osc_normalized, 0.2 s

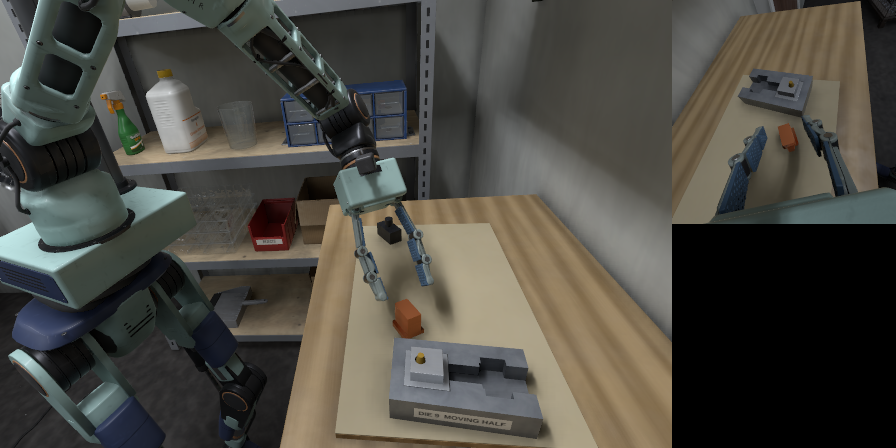R 558 107 106, 46 -48 -75, -73 -68 -2, 64. Camera 668 -305 459, -39 77 -50, 91 40 -10

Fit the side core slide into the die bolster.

[-0.019, 0.038, -0.064, -0.006, -0.008, 0.071, 0.08]
